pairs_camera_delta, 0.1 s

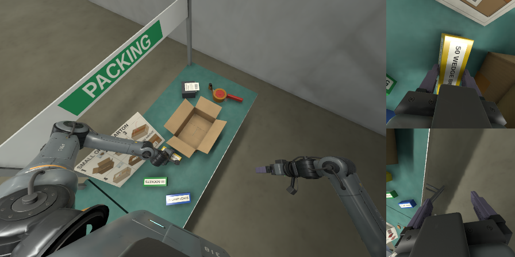R 390 226 690, -31 33 89, 95 14 28, 94. L -152 185 876, 14 14 98, 51 -86 5, 57. Base. Head 22 69. Camera 1729, 0 -36 -93

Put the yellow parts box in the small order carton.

R: position x=+0 y=-1 z=+0 | L: position x=-6 y=-7 z=-41 rotation rx=-0.1 ry=-0.2 rz=+0.0 grip=-9 | base forward=+0 left=+0 turn_left=+0.0 | head pan=-0.1 tilt=+0.0
